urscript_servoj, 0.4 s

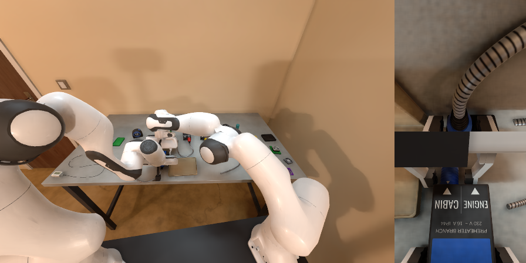R joints 34 63 8 49 15 92 42, 570 135 868, -53 5 -85, 9 100 0, 75. L joints -15 11 37 145 -82 13 93, 477 131 869, 41 -4 -91, 9 100 0, 37. Camera -78 -11 1528, 79 -11 -61, -13 -99 0
servoj([0.5975, 1.0992, 0.1340, 0.8562, 0.2623, 1.6048, 0.7317]) # right
rq_move(16) # right
servoj([-0.2677, 0.2003, 0.6457, 2.5363, -1.4300, 0.2257, 1.6301]) # left
rq_move(136) # left

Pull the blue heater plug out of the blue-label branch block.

servoj([0.5979, 1.0965, 0.1341, 0.8598, 0.2627, 1.6021, 0.7316]) # right
rq_move(143) # right
servoj([-0.2661, 0.2027, 0.6453, 2.5347, -1.4340, 0.2266, 1.6333]) # left
rq_move(254) # left
